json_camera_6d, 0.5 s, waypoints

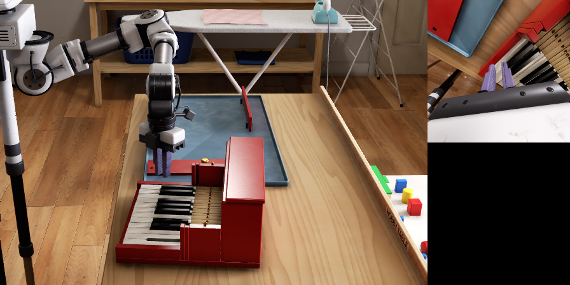R -128 71 1713, -1 91 41, 80 25 -54, 14. Base. Camera 843, 1 -91 -40
{"arm": {"position": [-0.128, 0.071, 1.713], "rotation": [0.600, -0.319, 0.734, 0.800, 0.252, -0.544], "gripper": 0.014}, "base": [0.000, 0.000, 0.000]}

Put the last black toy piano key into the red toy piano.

{"arm": {"position": [-0.137, 0.016, 1.856], "rotation": [0.017, -0.404, 0.915, 1.000, 0.021, -0.010], "gripper": 0.014}, "base": [0.000, 0.000, 0.000]}
